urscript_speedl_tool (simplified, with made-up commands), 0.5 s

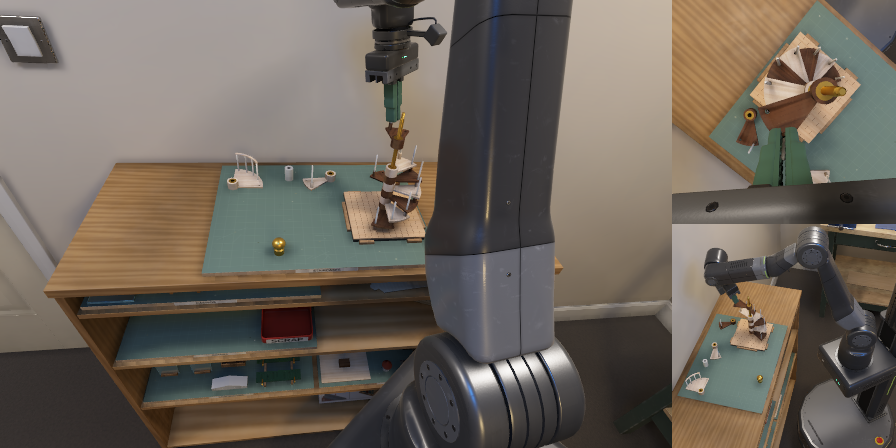R 136 323 685, 17 98 -14, -62 0 -78, 3. Base. Camera 1409, 5 67 74, 100 -7 0

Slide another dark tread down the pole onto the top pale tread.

speedl(in_tool([-0.013, -0.002, 0.066, -0.01, 0.00, 0.02]), a=5)
rq_move(255)
set_base([0.000, 0.000, 0.000])
